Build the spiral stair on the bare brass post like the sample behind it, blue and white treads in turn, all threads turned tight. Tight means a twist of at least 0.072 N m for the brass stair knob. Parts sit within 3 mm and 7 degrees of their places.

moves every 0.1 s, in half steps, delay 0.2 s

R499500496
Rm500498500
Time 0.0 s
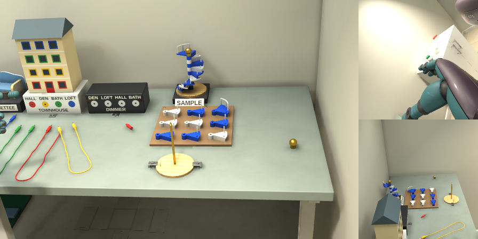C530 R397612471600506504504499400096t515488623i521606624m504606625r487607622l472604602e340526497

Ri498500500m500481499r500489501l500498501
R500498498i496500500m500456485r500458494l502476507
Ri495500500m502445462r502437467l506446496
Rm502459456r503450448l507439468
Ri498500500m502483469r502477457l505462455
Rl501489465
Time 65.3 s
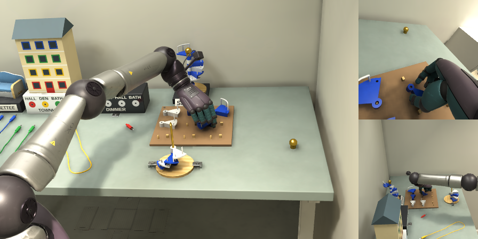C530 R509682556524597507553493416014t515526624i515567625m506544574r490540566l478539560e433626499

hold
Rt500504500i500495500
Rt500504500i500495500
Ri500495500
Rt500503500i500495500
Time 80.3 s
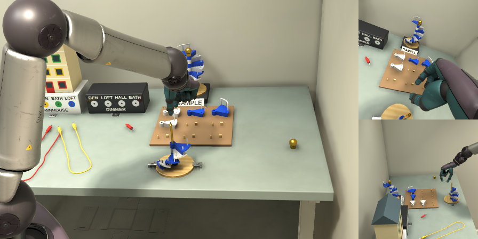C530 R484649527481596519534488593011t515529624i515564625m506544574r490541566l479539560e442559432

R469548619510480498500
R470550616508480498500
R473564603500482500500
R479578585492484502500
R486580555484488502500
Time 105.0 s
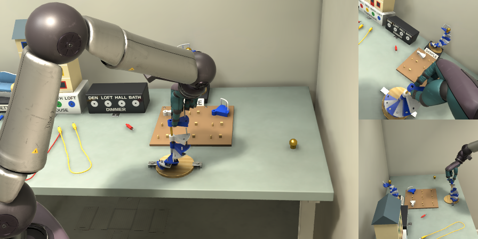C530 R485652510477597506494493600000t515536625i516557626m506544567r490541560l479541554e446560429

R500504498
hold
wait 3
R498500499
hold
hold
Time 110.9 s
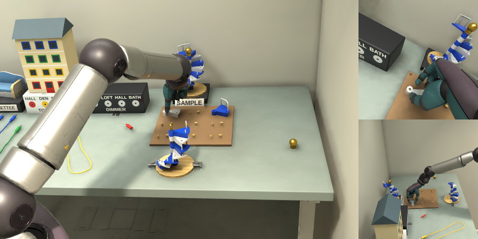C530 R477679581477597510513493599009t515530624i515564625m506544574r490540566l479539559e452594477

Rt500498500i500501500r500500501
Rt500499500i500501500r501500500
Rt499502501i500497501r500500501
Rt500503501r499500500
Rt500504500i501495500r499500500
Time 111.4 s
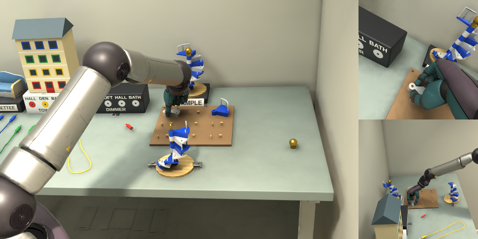C530 R477682581477597510513493599006t515532624i515562626m506544574r491540566l479539559e453595477

Rt500506500i501493500
Ri501494500
Rt500502499i500496498
Rt500505497i501492496m500499499r500500498l500500499
Rt501510496i502489495m500500497r500500497l500500497
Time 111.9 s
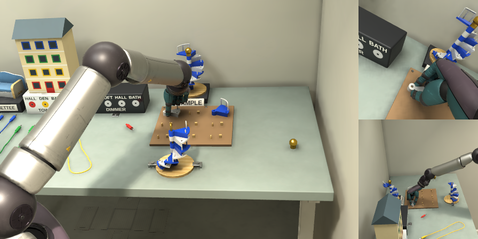C530 R477682581477597510513493599000t515536625i516557627m506544574r490540566l479539559e453595477

hold
Rm500500497r500500497l501501498
Rm500500497r500500497l501501498
Rm500500497l501501498
Rm500500497r500500497l500500498
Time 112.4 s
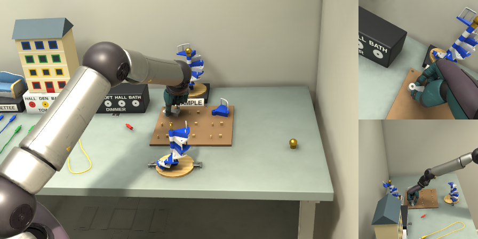C530 R477682581477597510513493599000t515537624i516556625m506544570r490540562l479540556e453595477

hold
Rm500500497r500501497l500500498
hold
R499488496
R499470496m500500497r500501498l500501498
R501444494e485476495
R501422487500498500500e481464488
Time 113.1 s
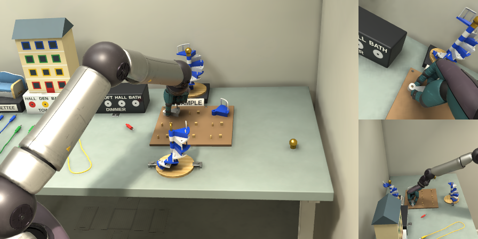C530 R477681581477597510513493599000t515537624i516556625m506544565r490541558l478541552e453594477

R503408468500492500500t501506499i501493498m500501500r500502499e485452473
R505406437500484500500t501503499i500496499m500500502r500501501l501500501
R511408411500478500500m500500503r500500502l501499502
R512414394500474500500t501505498i500495498m500499503r500499503
R511416392500474500500i501494498l500499502
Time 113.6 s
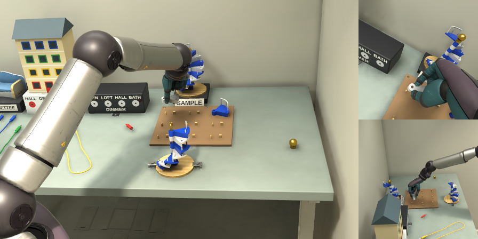C530 R478665574477597508507493599000t515536624i516556626m506545564r490542557l478542551e451583469

R511418390500474500500t501507498i501493497r499500500
R512422386500472502500t501508498i501492497m500500499r500501499l500500499
R510432380499472502500t501509497i501491497m500501498r500501498l500501498
R513450374499472502500t502510497r500501498
R514468369498472500500m500501498r500501498
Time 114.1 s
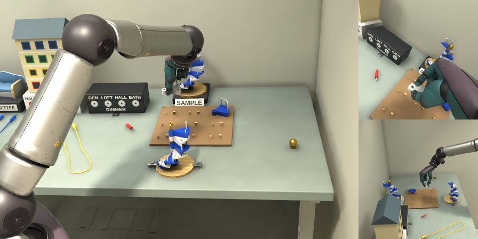C530 R481647551476597504488493599000t515536624i516555625m507544566r490542558l478541553e451571452

R515484367500472500500m500500498
R513494367500472500500
R512500378500476500500e495482454
R509502399498480500500
R506500431498486500500
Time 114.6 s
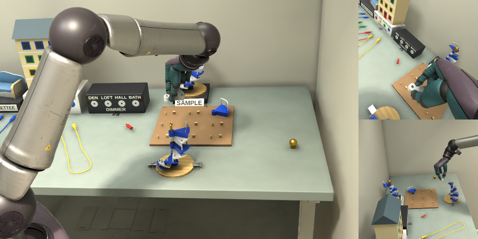C530 R484641523476597499469493595000t515536624i516556625m507545563r490543556l478541552e450564437

R503500462
Rt501506498i501494498
Rt501504499i501496499m500500502r500500501
Rm500499503r500499502l501499502
Rm500499503r500499503
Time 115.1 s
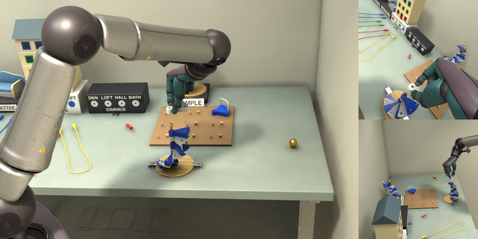C530 R485642511476597497461493592000t515536624i516556625m507545563r490543556l478541552e450563435

R498506499497502497500m500500502
R498518499490510492500
R496526501487514489500
R496528501487514487500
R498526500489510490500m500500501l500500501
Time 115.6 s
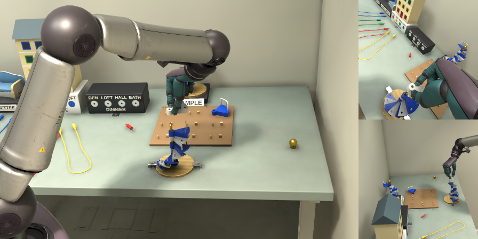C530 R485644511478597494464497593000t515535624i516556626m507544566r490542559l479540554e448563435

R500524498
R500522498
R499522496
R499518496
hold
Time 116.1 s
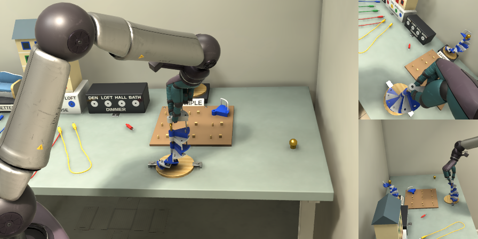C530 R485650512482598489469505595000t515535624i516556626m507544567r490542560l478540554e447563437

R498504499
hold
hold
hold
R500500498500492500500
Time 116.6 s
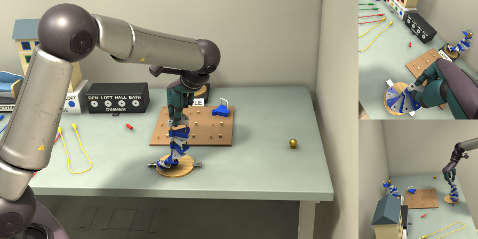C530 R485652512482598490469505595000t515536624i516556626m507544567r490542560l478540554e448563437

R500502500500486500500
R500508500
R500512500
R498516499500496500500
R497518497500496500500
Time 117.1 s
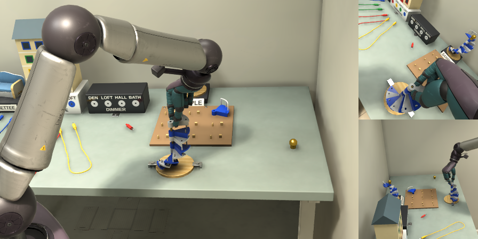C530 R485652512483598488464505593000t515536624i516556626m507544567r490542560l478540554e449564438

R497514497500496500500
hold
hold
hold
R498498499500488500500
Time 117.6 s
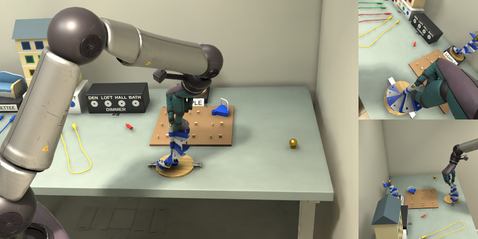C530 R485655512483598488462505592000t515536624i516556626m507544567r490542560l478540554e451565439

R498498500500476500500
R496500501500464500500
R496500501500460500500
R496498501500462500500
R496498501500470502500
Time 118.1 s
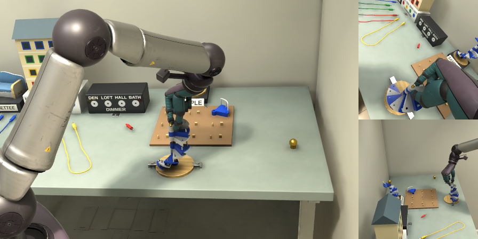C530 R484655512485598486449505586000t515536624i516556626m507544567r490542560l478540554e454568441

R498498500500482502500
R498498499
hold
hold
R498500499500494500500
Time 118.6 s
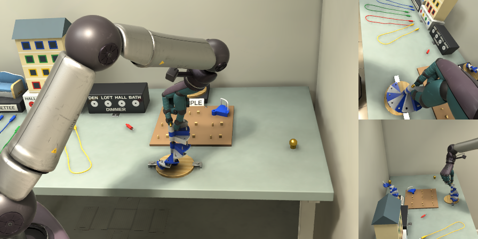C530 R484655512487598483435504576000t515536624i516556626m507544567r490542560l478540554e456570443

R498500499500488500500
hold
hold
hold
R498498499500494500500
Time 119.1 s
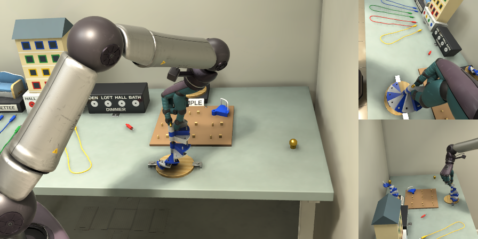C530 R484656512488598483431504572000t515536624i516556626m507544567r490542560l478540554e457571443

R498498499500488500500
hold
hold
hold
R498498499502494500500
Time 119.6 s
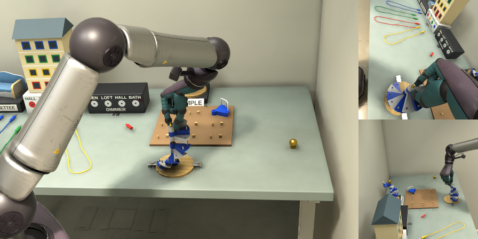C530 R484655513489598482427504569000t515536624i516556626m507544567r490542560l478540554e458572444

R498498499502488500500
hold
hold
hold
R500500498500494500500
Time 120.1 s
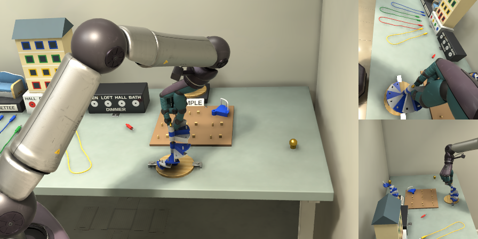C530 R484655513490598482424504565000t515536624i516556626m507544567r490542560l478540554e458573445

R498500499500490500500
R498500499500490500500
hold
hold
hold
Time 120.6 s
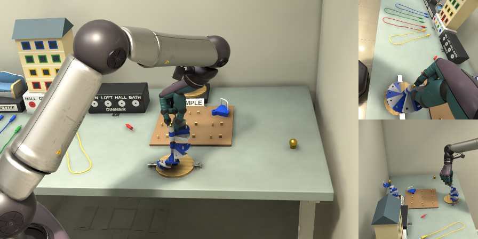C530 R484656513491598482421504561000t515536624i516556626m507544567r490542560l478540554e459574446

R500498498500494500500
R498498499500488500500
hold
hold
hold
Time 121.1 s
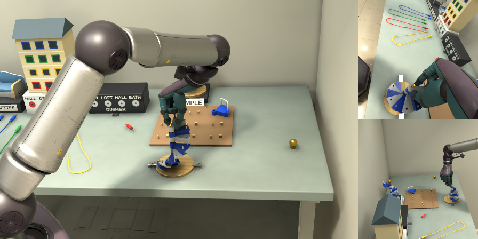C530 R484655513492598481418504557000t515536624i516556626m507544567r490542560l478540554e459574447

R499504496500506500500
R501508496500512500500
R501512496500516500500
R501512496500516500500t502504499i500495498
R501508498
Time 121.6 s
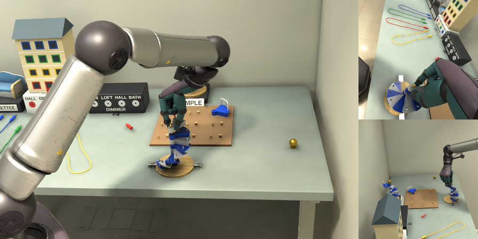C530 R484657513491598481421504561000t515536624i516556626m507544567r490542560l478540554e459574446

hold
Rr500499501
hold
hold
hold
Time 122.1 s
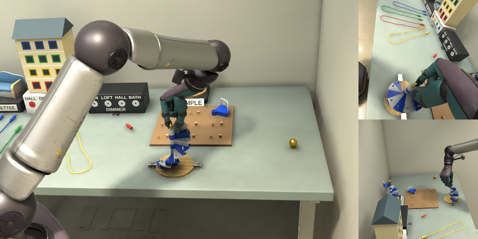C530 R484658513490598482423504564000t516535624i516556625m507544567r490541560l478540554e459574445

Rt500502500i500498500
Rt499500500i500499500
Rt500498500i500502500
Rt501498500
Ri500502500
hold
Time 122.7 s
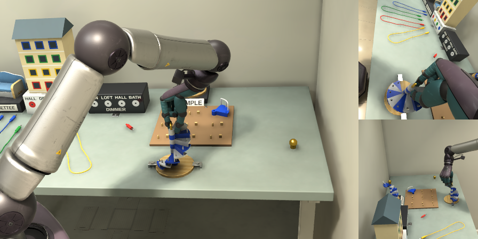C530 R484658513490598482423504564002t516534624i516557626m507544567r490541560l478540554e459574445

Rt499500500i499502500m500500501r500500501l500500501
Ri499502500m500500502r500500502l500500502
R500488498t499496500i499506500
R500466500m500500502r500500502l500500502
R506438507500504500500m500500502r500500502
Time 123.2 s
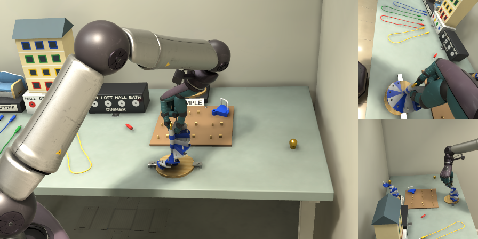C530 R484658513490598482423504564004t516533624i516560626m507544569r490541562l478540556e459574445

R513416513500508500500l500500502
R524424533504514499500t500497500i500503500m499500502r500500502
R537458559512520497500i500503500
R545498584517526494500m500500502l501499501
R550524597521528493500r500499501l501499501e523540538
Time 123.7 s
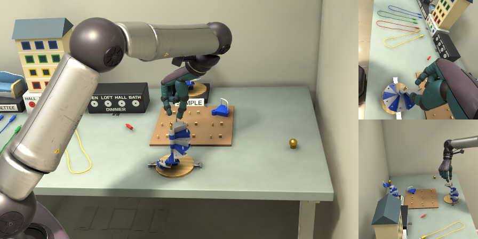C530 R487645517490598483427504568012t515528624i515565626m506544572r490541565l478540558e458573446

R549534599522528490500m500499501e522542540
R549536599524528490500m500499501e521542538
R547538600524530488500
R549538599524530488500
R547540602523530486500
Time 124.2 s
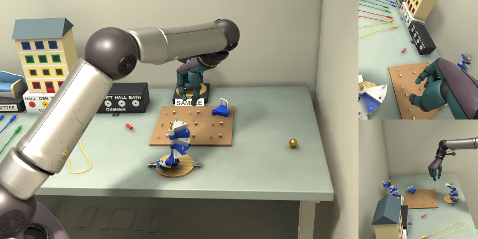C530 R497650538493600500442496582014t515527624i515567626m506544574r490540566l479539559e463582454

R547540602521530487500
R547540602521530485500
R547542600519532483500
R541550593512532483500
R534564580502530481500
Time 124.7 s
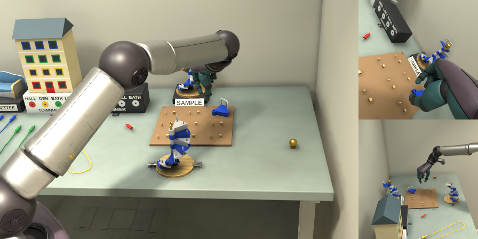C530 R508659561504599516461487591014t515527624i515567626m506544574r490540566l479539559e466593463

R523572560492524483500
R510570535485516487500
R503552514484510492500
R500528502
hold
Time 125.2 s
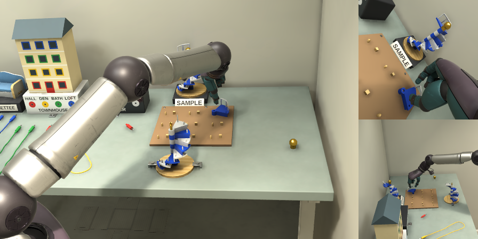C530 R514672576518598511477493597014t515527624i515567626m506544574r490540566l479539559e462605476

hold
hold
hold
hold
hold
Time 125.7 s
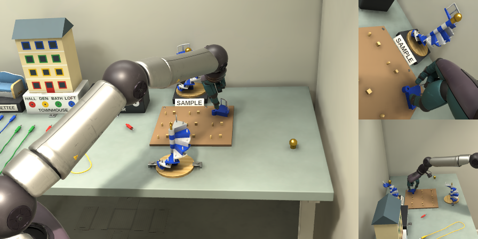C530 R515675576519598508478497598014t515527624i515567626m506544574r490540566l479539559e462606477

R499514496
R499528496t500501500i500498500
R499538496t500506499i500494499m500500499r500500499l500500499
R500532498t500501500i500499500m499500500r499500500l500499500
R500520498t500501500l500500501
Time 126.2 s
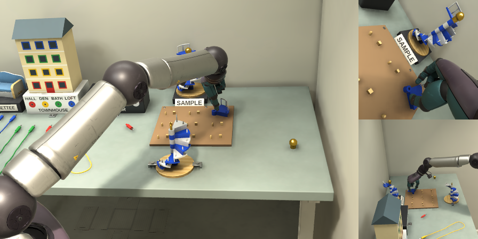C530 R515678576519598507478497598013t515527624i515566626m506544574r490540566l479539559e462608477

Ri500502500m500500501r500500501l500500501
hold
Rt500504500i500495500
Rt500505500i500496500
Ri500495500
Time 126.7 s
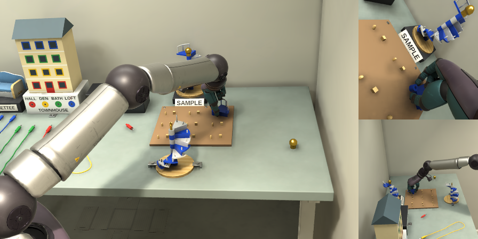C530 R515682576519598508478497598010t515529624i515565625m506544575r490540566l479539560e463609477

Rt500504500i501495500
Rt500502500i500497500
Rt500504499i500496499m500500499r500500499l500500499
Rt501508497i501493497m500500497r500500497l500500498
R499498496t501511496i502489496l501500497
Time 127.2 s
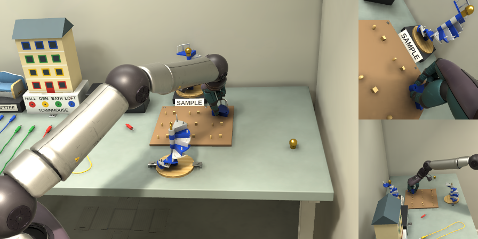C530 R515682576519598508478497598004t515533625i516560626m506544575r490540566l479539560e463609477

Ri502490496m500500497r500500497
Rt501511497i502489496m500500497r500500497l501501497
Rm500500497r500500497
Rm500500497r500500497l500500498
Rm500500497r500500497l500500498
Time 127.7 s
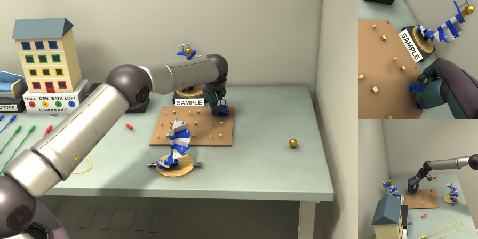C530 R515682576519598508478497598002t515535624i516559625m506544570r490540562l479540556e463609477

hold
Rm500500497r500501497l500501498
R499486496
R499470496t502510497m500500497l500501498
R497444495
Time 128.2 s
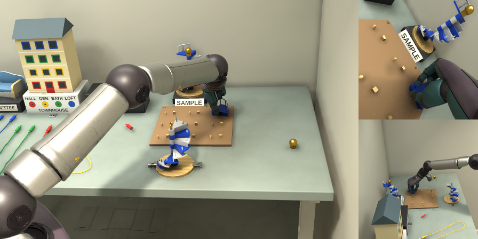C530 R515682576519598508478497598002t515535624i516559625m507544566r490540558l479540553e463609477

R496426493501498498500m500501498r499501499l500501499
R487414472502482500500
R475414446500462500500
R465416422500444500500r500502499
R458420409500436500500
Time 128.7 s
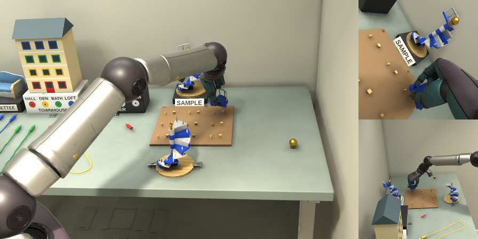C530 R513669573519598509473496596002t516535624i516559625m507545563r490541556l478542551e462600473

R455424406500432502500e511450442
R454426404500430502500e508460449
R454428404500428502500e506468455
R454430402500428502500
R451440399500428502500
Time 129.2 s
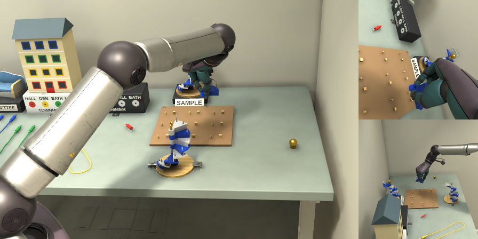C530 R504652555513598517432496573002t516535624i516559625m507545563r490543556l478542551e464588460

R450454393499428502500
R447470389499428502500
R446484387499428502500
R446494387499430502500
R447498389499432502500
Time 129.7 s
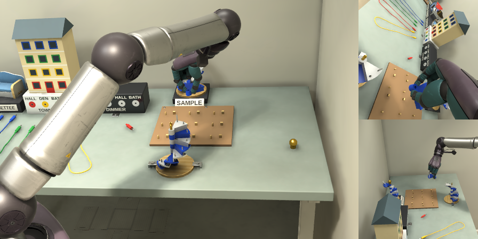C530 R493642533502598522404496528002t516535624i516559625m507545563r490543556l478542551e464580450

R454500404499440502500
R463500423499452502500
R476502450499468502500
R486500475
hold
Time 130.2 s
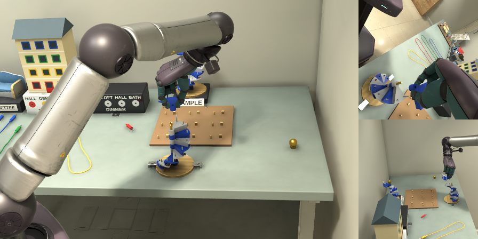C530 R483642513492598521401495484002t516535624i516559625m507545563r490543556l478542551e461574443

hold
hold
hold
hold
R500514498504500499500
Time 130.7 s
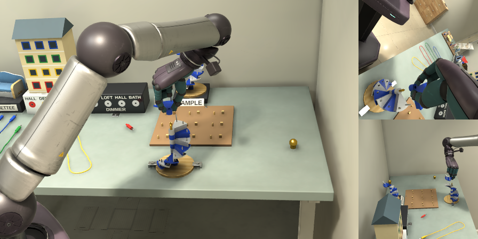C530 R482642511490598520402494480002t516535624i516559625m507545563r490543556l478542551e461574443

R500528498505498497500
R499536496
R497530497
R499524496
R500520498
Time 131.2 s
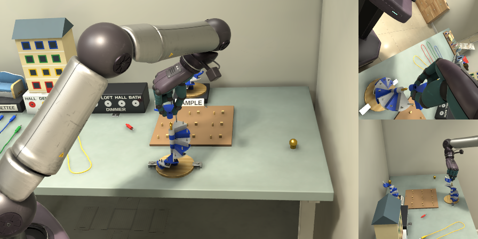C530 R482646511491597522402496479002t516535624i516559625m507545563r490543556l478542551e461574442

R500514498
hold
hold
hold
hold
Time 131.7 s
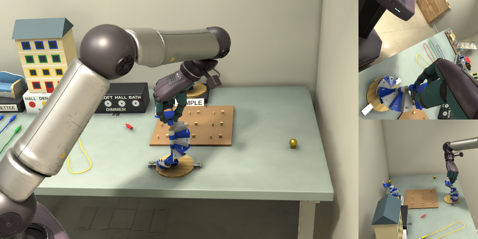C530 R482650511492597522402496479002t516535624i516559625m507545563r490543556l478542551e462575443

hold
R500502498502494500500
R500504498502488500500
R500510498
R500512498500496500500
